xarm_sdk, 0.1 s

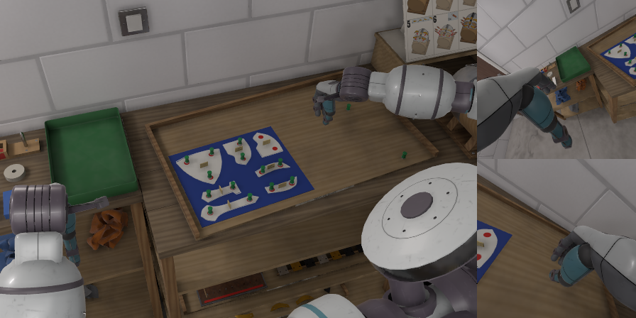R 835 -292 83, 3 -2 -100, 97 -23 3, 22, tips 22 37 153, 34 79 155, 9 80 155. L 561 562 311, 0 0 -100, -100 0 0, 119, tips 21 14 152, 30 -130 154, 6 -130 154. Base. Camera -179 544 1221, 61 -32 -72, -45 -89 1
right.set_servo_cartesian([834.9, -292.2, 82.5, 178.0, 0.5, 76.7])
right.set_gripper_position(156)
right.move_thumb(21.6, 37.2, 153.1)
right.move_index(33.7, 79.3, 155.0)
right.move_middle(8.7, 79.5, 154.8)
left.set_servo_cartesian([561.1, 562.2, 310.9, -179.9, 0.0, -90.0])
left.set_gripper_position(850)
left.move_thumb(21.4, 13.5, 151.9)
left.move_index(29.9, -129.6, 153.6)
left.move_middle(5.8, -130.1, 154.5)
base.move(0.0, 0.0, 0.0)

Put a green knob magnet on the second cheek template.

right.set_servo_cartesian([852.5, -342.8, 81.6, 178.0, 0.5, 81.2])
right.set_gripper_position(158)
right.move_thumb(21.6, 37.0, 153.1)
right.move_index(33.7, 79.4, 155.0)
right.move_middle(8.7, 79.6, 154.8)
left.set_servo_cartesian([561.0, 562.6, 309.8, -180.0, 0.0, -90.0])
base.move(0.0, -0.1, 0.0)
